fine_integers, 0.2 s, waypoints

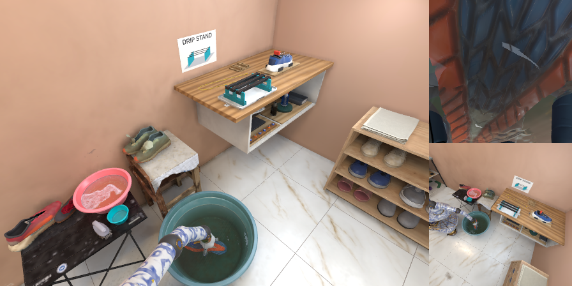R 585 -99 93, 17 -4 -98, 97 -18 18, 56, tips 0 -53 146, 23 20 144, -7 23 141. Base. Camera 32 -282 1409, 75 15 -64, 16 -99 -5
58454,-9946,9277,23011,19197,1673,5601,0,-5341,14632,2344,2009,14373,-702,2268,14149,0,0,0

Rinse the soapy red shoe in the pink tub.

58556,-9040,9136,22990,19190,1657,4125,0,-1509,13730,1045,574,13704,778,-495,12741,0,-3,-1
